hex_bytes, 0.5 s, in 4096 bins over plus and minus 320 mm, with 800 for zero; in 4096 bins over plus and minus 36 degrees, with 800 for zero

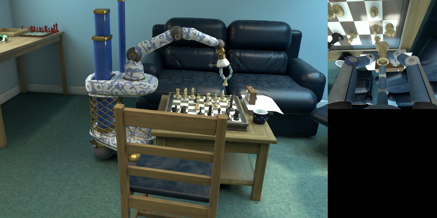R 472 615 2228, 27 96 -3, 58 -14 80, 23, tips 0 -19 146, 18 10 146, -17 10 146. Base. Camera 839, 1 36 93, 100 -3 0

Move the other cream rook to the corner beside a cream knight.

7DE8CD9FA83D7EC887F15800800800800800800800800800800800800
